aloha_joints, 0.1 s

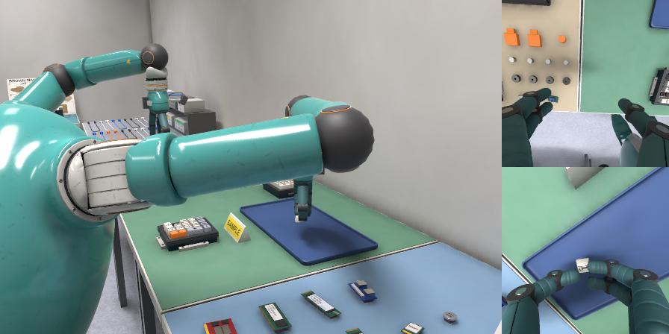R joints 111 83 -73 108 99 -89 16, 503 -273 54, -1 -1 -100, 82 58 -1, 8, tips 0 -16 130, 12 11 131, -12 9 130. L joints 130 75 -73 108 -69 99 -49, 473 186 171, 0 0 -100, -41 -91 0, 97, tips 0 58 145, 12 -57 146, -12 -57 147. Torso joints 341. Base. Camera -238 -799 417, 71 65 -26, 67 -74 -3
[2.266, 1.306, -1.274, 1.892, -1.200, 1.726, -0.860, 0.77, 0.000, 0.058, 0.145, 0.012, -0.057, 0.146, -0.012, -0.057, 0.147, 1.939, 1.444, -1.279, 1.883, 1.733, -1.552, 0.277, 0.06, 0.000, -0.016, 0.130, 0.012, 0.011, 0.131, -0.012, 0.009, 0.130, 0.341, 0.000, 0.000, 0.000]

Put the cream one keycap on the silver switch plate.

[2.265, 1.306, -1.274, 1.892, -1.200, 1.725, -0.860, 0.78, 0.000, 0.058, 0.146, 0.012, -0.057, 0.146, -0.012, -0.057, 0.147, 1.962, 1.391, -1.265, 2.039, 1.740, -1.547, 0.744, 0.00, 0.000, -0.013, 0.128, 0.012, 0.006, 0.129, -0.012, 0.009, 0.130, 0.341, 0.000, 0.000, 0.000]
